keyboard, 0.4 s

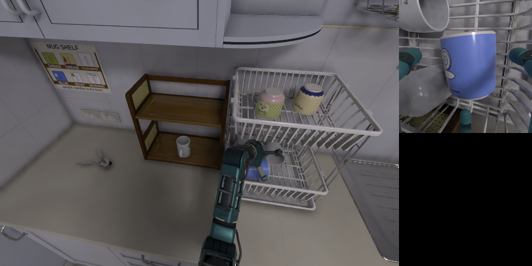R 225 592 481, 33 89 33, -56 46 -69, 123, tips 0 -70 152, 60 35 153, -60 35 153. Base. Head -1 41. Camera 725, 0 66 75, 100 0 0

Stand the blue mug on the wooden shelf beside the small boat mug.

> d4 f8 w2 e1 j1
